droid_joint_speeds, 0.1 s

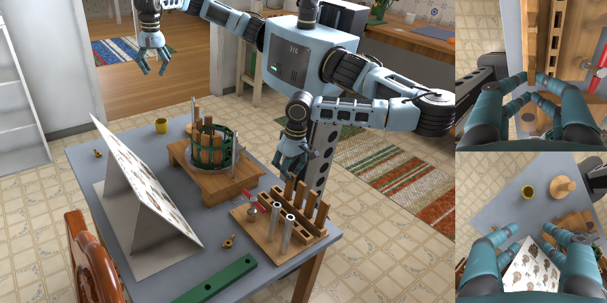R joints 119 48 -104 89 -71 98 76, 503 -247 291, 0 0 -100, -81 59 0, 36, tips 19 -26 131, 19 26 131, -19 26 131, -19 -26 131. L joints 119 84 -127 140 -94 83 55, 320 274 118, 0 0 -100, 100 0 0, 6, tips 19 11 129, 19 -11 130, -19 -5 128, -19 5 128. Torso joints 630. Base. Camera 908 786 734, -47 -66 -59, -83 56 4

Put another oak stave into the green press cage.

[0.00, 0.00, 0.00, 0.00, 0.00, 0.00, 0.00, 0.67, 0.000, 0.000, 0.000, 0.000, 0.000, 0.000, 0.000, 0.000, 0.000, 0.000, 0.000, 0.000, 0.39, -0.02, 0.53, -0.04, 0.74, 0.56, -0.01, 1.00, 0.000, -0.023, -0.007, 0.000, 0.019, -0.015, 0.000, 0.022, -0.014, 0.000, -0.021, -0.014, 0.000, 0.000, 0.000, 0.00]
